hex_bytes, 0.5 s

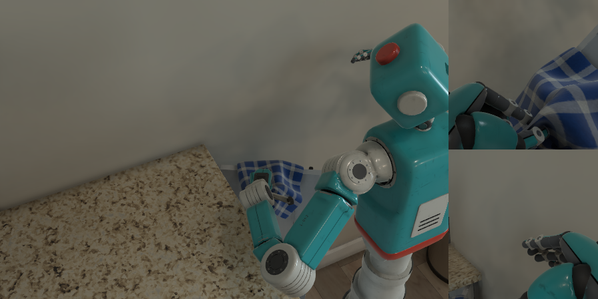R 335 813 1070, -73 40 -55, -68 -41 60, 63, tips 10 -8 81, 14 69 82, 3 70 83, -8 70 80, -19 69 68. L 89 1012 869, 13 93 35, -7 36 -93, 0, tips 13 -22 82, 11 -32 82, 4 -30 42, -7 -28 37, -14 -27 34. Camera 1920, -1 71 70, 100 2 0

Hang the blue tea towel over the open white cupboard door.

7FC7FF7FC800800800000800800800800800800800800800800800800800800800803828843800800800FFF800800800800800800800800800800800800800800800
